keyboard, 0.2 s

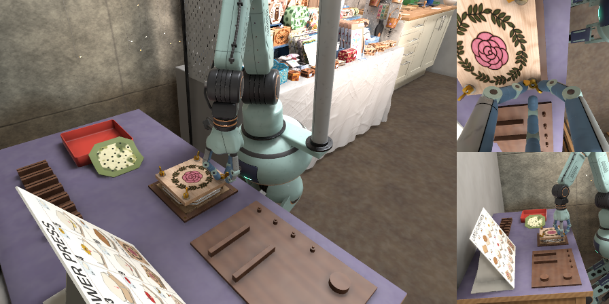R -4 493 645, 0 100 -1, 100 0 7, 21, tips 0 -18 147, 17 9 147, -16 9 146. Base. Camera 560, 1 54 84, 100 -1 0

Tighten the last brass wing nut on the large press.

> a1 s1 e8 x1
